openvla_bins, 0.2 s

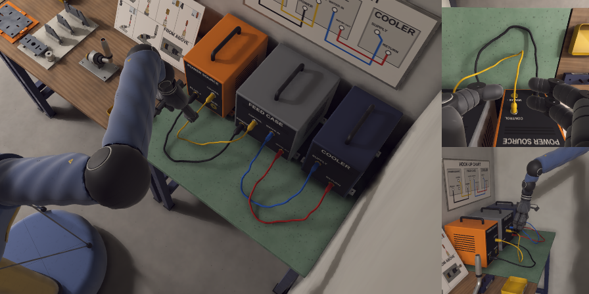R -136 -123 1433, 12 31 94, -76 -58 29, 36, tips 0 -30 159, 15 28 160, -15 29 160. Base. Camera 2281, -1 -45 -90

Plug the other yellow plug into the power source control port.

118 129 103 121 120 123 60 128 128 128 128 128 128 128 128 128 128 128 128
